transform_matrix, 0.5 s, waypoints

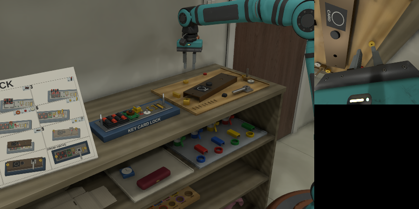R 762 -170 103, 0 1 -100, 92 40 0, 29. Base. Camera 32 1051 592, 54 -72 -43, -81 -59 -4
matrix: -0.397 0.918 -0.002 0.762 0.918 0.397 0.007 -0.170 0.007 0.001 -1.000 0.103; gripper: 0.029
base: 0.000 0.000 0.000

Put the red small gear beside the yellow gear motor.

matrix: -0.121 0.993 0.000 0.762 0.993 0.121 0.000 -0.312 0.000 0.000 -1.000 0.083
